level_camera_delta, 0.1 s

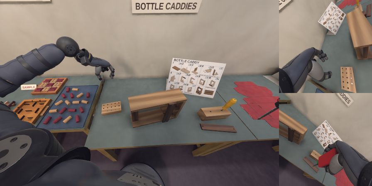R 482 211 192, 0 100 0, -15 0 99, 32, tips -6 22 121, 21 65 124, 6 72 125, -12 76 123, -27 68 109. L -193 341 441, 0 100 0, -75 0 -66, 43, tips 15 -18 124, 24 -75 125, 6 -76 125, -10 -40 66, -21 -39 59. Base. Head 20 47. Camera 654, 0 73 68, 100 0 0

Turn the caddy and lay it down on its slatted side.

R499499500500500500485t514533492i499483493m500488495r500496499l500500500 L500500500500500500501t500500500r500500500l500500500 B500500437
